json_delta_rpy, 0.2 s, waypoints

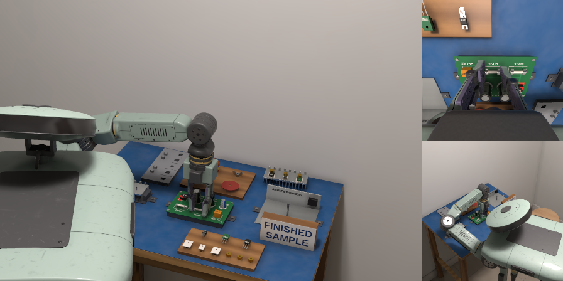R 457 -370 44, 1 0 -100, 40 92 0, 31. Base. Camera -1176 -224 1157, 87 -9 -48, -8 -100 4

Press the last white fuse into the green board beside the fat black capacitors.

{"arm": {"position": {"x": -0.1, "y": 0.1, "z": 0.0}, "rotation": {"roll": 0.3, "pitch": -0.1, "yaw": 0.0}, "grip": 0.34}, "base": {"forward": -0.1, "left": 0.1, "turn_left": 0.0}}
